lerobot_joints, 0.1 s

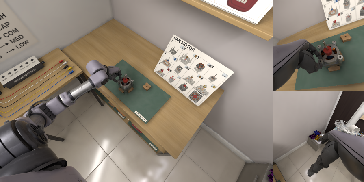R joints -3 7 135 -21 -100 67, 402 -362 246, 31 13 -94, 39 -92 0, 96, tips 15 -12 123, 26 105 124, 5 106 125, -16 106 122, -40 102 103. L joints -8 40 105 35 -59 28, 451 448 102, -3 -20 -98, -97 -24 8, 1, tips 14 -35 124, 21 -59 124, 5 -43 65, -12 -41 58, -27 -39 53. Torso joints 480. Base. Head 43 63. Camera 206 43 833, 33 31 -89, 68 -73 0
{"right_j1.pos": -3.0, "right_j2.pos": 7.1, "right_j3.pos": 134.6, "right_j4.pos": -21.2, "right_j5.pos": -100.2, "right_j6.pos": 66.6, "right_grip.pos": 100, "right_thumb_x.pos": 15.0, "right_thumb_y.pos": -12.0, "right_thumb_z.pos": 123.1, "right_index_x.pos": 25.9, "right_index_y.pos": 105.4, "right_index_z.pos": 124.4, "right_middle_x.pos": 5.0, "right_middle_y.pos": 106.2, "right_middle_z.pos": 125.3, "right_ring_x.pos": -16.1, "right_ring_y.pos": 106.2, "right_ring_z.pos": 121.7, "right_little_x.pos": -39.7, "right_little_y.pos": 102.0, "right_little_z.pos": 103.2, "left_j1.pos": -8.1, "left_j2.pos": 40.5, "left_j3.pos": 104.6, "left_j4.pos": 35.1, "left_j5.pos": -59.3, "left_j6.pos": 28.4, "left_grip.pos": 1, "left_thumb_x.pos": 13.8, "left_thumb_y.pos": -34.7, "left_thumb_z.pos": 123.5, "left_index_x.pos": 21.5, "left_index_y.pos": -58.6, "left_index_z.pos": 124.4, "left_middle_x.pos": 5.0, "left_middle_y.pos": -43.4, "left_middle_z.pos": 65.0, "left_ring_x.pos": -11.6, "left_ring_y.pos": -41.0, "left_ring_z.pos": 57.7, "left_little_x.pos": -27.4, "left_little_y.pos": -38.7, "left_little_z.pos": 52.7, "t1.pos": 480.5, "forward.pos": 0.0, "left.pos": 0.0, "turn_left.pos": 0.0, "pan.pos": 43.2, "tilt.pos": 63.1}

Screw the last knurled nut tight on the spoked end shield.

{"right_j1.pos": -3.0, "right_j2.pos": 7.2, "right_j3.pos": 134.7, "right_j4.pos": -21.1, "right_j5.pos": -100.2, "right_j6.pos": 66.7, "right_grip.pos": 100, "right_thumb_x.pos": 15.0, "right_thumb_y.pos": -11.9, "right_thumb_z.pos": 123.1, "right_index_x.pos": 25.9, "right_index_y.pos": 105.4, "right_index_z.pos": 124.4, "right_middle_x.pos": 5.0, "right_middle_y.pos": 106.2, "right_middle_z.pos": 125.3, "right_ring_x.pos": -16.1, "right_ring_y.pos": 106.2, "right_ring_z.pos": 121.8, "right_little_x.pos": -39.7, "right_little_y.pos": 102.0, "right_little_z.pos": 103.2, "left_j1.pos": -6.1, "left_j2.pos": 44.6, "left_j3.pos": 101.3, "left_j4.pos": 51.2, "left_j5.pos": -57.7, "left_j6.pos": 8.4, "left_grip.pos": 1, "left_thumb_x.pos": 17.1, "left_thumb_y.pos": -49.3, "left_thumb_z.pos": 118.9, "left_index_x.pos": 20.6, "left_index_y.pos": -45.1, "left_index_z.pos": 119.0, "left_middle_x.pos": 5.0, "left_middle_y.pos": -44.5, "left_middle_z.pos": 63.7, "left_ring_x.pos": -11.4, "left_ring_y.pos": -41.2, "left_ring_z.pos": 57.3, "left_little_x.pos": -27.4, "left_little_y.pos": -39.5, "left_little_z.pos": 51.2, "t1.pos": 480.4, "forward.pos": 0.0, "left.pos": 0.0, "turn_left.pos": 0.0, "pan.pos": 43.2, "tilt.pos": 63.1}
